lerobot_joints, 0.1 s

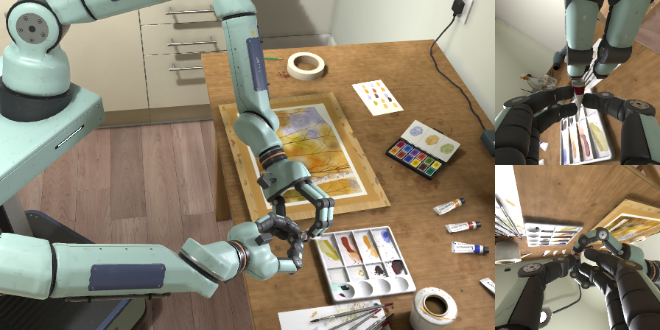R joints 12 77 44 71 -15 27 -156, 759 162 140, 23 83 -50, -89 39 25, 8, tips 0 -14 177, 15 21 178, -15 13 180. L joints 33 55 21 102 -41 -34 32, 787 212 112, 80 -46 -39, -57 -36 -74, 7, tips 0 18 158, 15 -13 160, -15 -11 160. Torso joints 517. Camera 1010 -501 1077, -33 61 -72, 85 52 4
{"right_j1.pos": 12.4, "right_j2.pos": 77.1, "right_j3.pos": 43.5, "right_j4.pos": 71.4, "right_j5.pos": -14.6, "right_j6.pos": 27.1, "right_j7.pos": -156.3, "right_grip.pos": 5, "right_thumb_x.pos": 0.0, "right_thumb_y.pos": -13.7, "right_thumb_z.pos": 176.8, "right_index_x.pos": 15.2, "right_index_y.pos": 20.8, "right_index_z.pos": 177.7, "right_middle_x.pos": -15.2, "right_middle_y.pos": 13.4, "right_middle_z.pos": 179.6, "left_j1.pos": 32.5, "left_j2.pos": 55.5, "left_j3.pos": 20.9, "left_j4.pos": 102.0, "left_j5.pos": -41.1, "left_j6.pos": -34.0, "left_j7.pos": 32.4, "left_grip.pos": 5, "left_thumb_x.pos": 0.0, "left_thumb_y.pos": 17.7, "left_thumb_z.pos": 158.4, "left_index_x.pos": 15.2, "left_index_y.pos": -13.4, "left_index_z.pos": 160.1, "left_middle_x.pos": -15.2, "left_middle_y.pos": -10.8, "left_middle_z.pos": 159.6, "t1.pos": 517.3}

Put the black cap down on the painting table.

{"right_j1.pos": 13.6, "right_j2.pos": 75.5, "right_j3.pos": 43.6, "right_j4.pos": 73.9, "right_j5.pos": -14.2, "right_j6.pos": 26.0, "right_j7.pos": -155.6, "right_grip.pos": 0, "right_thumb_x.pos": 0.0, "right_thumb_y.pos": -5.4, "right_thumb_z.pos": 173.4, "right_index_x.pos": 15.2, "right_index_y.pos": 20.6, "right_index_z.pos": 177.8, "right_middle_x.pos": -15.2, "right_middle_y.pos": -0.3, "right_middle_z.pos": 174.6, "left_j1.pos": 32.1, "left_j2.pos": 55.4, "left_j3.pos": 21.6, "left_j4.pos": 100.6, "left_j5.pos": -40.1, "left_j6.pos": -30.1, "left_j7.pos": 34.8, "left_grip.pos": 0, "left_thumb_x.pos": 0.0, "left_thumb_y.pos": 13.1, "left_thumb_z.pos": 156.1, "left_index_x.pos": 15.2, "left_index_y.pos": -7.9, "left_index_z.pos": 157.4, "left_middle_x.pos": -15.2, "left_middle_y.pos": -7.6, "left_middle_z.pos": 158.0, "t1.pos": 517.4}
